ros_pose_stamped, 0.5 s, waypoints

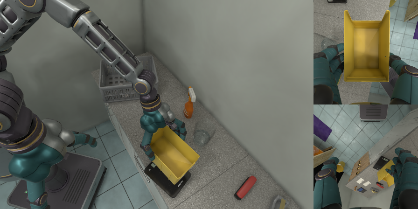R 608 -143 1357, 0 0 -100, 0 100 0, 202, tips 0 -119 232, 37 116 235, 0 116 235, -37 116 235. L 886 136 1141, 32 -21 -92, -55 -83 0, 142, tips 0 89 232, 37 -82 235, 0 -81 235, -37 -81 235. Camera 929 -269 1962, -13 60 -79, 97 23 2
right_pose: {position: {x: 0.6085, y: -0.1434, z: 1.3568}, orientation: {x: 0.001, y: -1.000, z: 0.001, w: 0.000}}
right_gripper: {position: 0.2017}
right_thumb: {thumb_x: 0.0000, thumb_y: -0.1191, thumb_z: 0.2321}
right_index: {index_x: 0.0368, index_y: 0.1164, index_z: 0.2347}
right_middle: {middle_x: 0.0000, middle_y: 0.1164, middle_z: 0.2347}
right_ring: {ring_x: -0.0368, ring_y: 0.1164, ring_z: 0.2347}
left_pose: {position: {x: 0.8861, y: 0.1358, z: 1.1412}, orientation: {x: 0.939, y: -0.282, z: 0.189, w: 0.054}}
left_gripper: {position: 0.1424}
left_thumb: {thumb_x: 0.0000, thumb_y: 0.0894, thumb_z: 0.2316}
left_index: {index_x: 0.0368, index_y: -0.0817, index_z: 0.2346}
left_middle: {middle_x: 0.0000, middle_y: -0.0813, middle_z: 0.2346}
left_ring: {ring_x: -0.0368, ring_y: -0.0810, ring_z: 0.2346}

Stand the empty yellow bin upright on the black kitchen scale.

right_pose: {position: {x: 0.6084, y: -0.1436, z: 1.3568}, orientation: {x: 0.000, y: -1.000, z: 0.001, w: 0.000}}
right_thumb: {thumb_x: 0.0000, thumb_y: -0.1190, thumb_z: 0.2321}
right_index: {index_x: 0.0368, index_y: 0.1163, index_z: 0.2347}
right_middle: {middle_x: 0.0000, middle_y: 0.1163, middle_z: 0.2347}
right_ring: {ring_x: -0.0368, ring_y: 0.1163, ring_z: 0.2347}
left_pose: {position: {x: 0.9323, y: 0.0748, z: 1.0542}, orientation: {x: 0.948, y: -0.237, z: 0.209, w: 0.050}}
left_gripper: {position: 0.1275}
left_thumb: {thumb_x: 0.0000, thumb_y: 0.0562, thumb_z: 0.2317}
left_index: {index_x: 0.0369, index_y: -0.0617, index_z: 0.2346}
left_middle: {middle_x: 0.0000, middle_y: -0.0618, middle_z: 0.2346}
left_ring: {ring_x: -0.0369, ring_y: -0.0619, ring_z: 0.2346}
